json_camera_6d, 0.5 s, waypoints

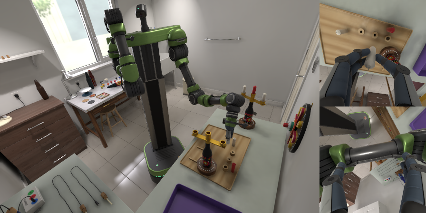R -211 -275 893, 13 84 53, 28 48 -83, 126, tips 0 -75 146, 12 74 147, -12 74 147. L 418 188 904, 14 84 53, -51 52 -69, 8, tips 0 12 144, 12 -14 146, -12 -13 146. Base. Camera 1662, -13 -84 -53
{"right": {"position": [-0.211, -0.275, 0.893], "rotation": [0.952, -0.255, 0.169, 0.278, 0.484, -0.830], "gripper": 0.126, "thumb": [0.000, -0.075, 0.146], "index": [0.012, 0.074, 0.147], "middle": [-0.012, 0.074, 0.147]}, "left": {"position": [0.418, 0.188, 0.904], "rotation": [0.852, 0.172, -0.495, -0.506, 0.515, -0.692], "gripper": 0.008, "thumb": [0.000, 0.012, 0.144], "index": [0.012, -0.014, 0.146], "middle": [-0.012, -0.013, 0.146]}, "base": [0.000, 0.000, 0.000]}

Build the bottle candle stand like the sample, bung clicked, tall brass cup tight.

{"right": {"position": [-0.211, -0.275, 0.893], "rotation": [0.952, -0.257, 0.168, 0.277, 0.484, -0.830], "gripper": 0.126, "thumb": [0.000, -0.075, 0.146], "index": [0.012, 0.074, 0.147], "middle": [-0.012, 0.074, 0.147]}, "left": {"position": [0.317, 0.101, 0.877], "rotation": [0.850, 0.175, -0.498, -0.509, 0.516, -0.688], "gripper": 0.000, "thumb": [0.000, -0.008, 0.134], "index": [0.012, 0.003, 0.138], "middle": [-0.012, 0.005, 0.138]}, "base": [0.000, 0.000, 0.000]}
